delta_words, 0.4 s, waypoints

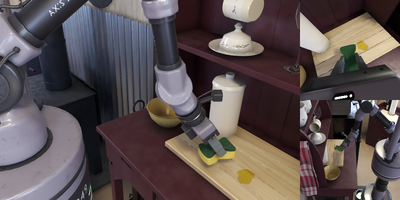R 191 510 625, 53 83 18, 33 0 -94, 39. Camera 605, 0 49 87, 100 0 0

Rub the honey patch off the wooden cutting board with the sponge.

R right 63 down 22 near 23 cw 4 close 2
